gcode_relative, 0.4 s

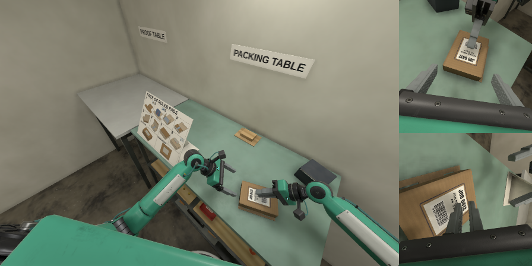R 450 -190 968, 9 76 -65, 9 64 76, 12. L 456 -65 1015, 3 -81 -58, -100 -5 1, 100. Base. Camera 134 15 1592, 71 15 -69, 20 -98 0

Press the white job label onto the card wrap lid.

T1 G91 G1 X0.3 Y-1.7 Z-12.7 A0.2 B0.1 C0.5 S12.3
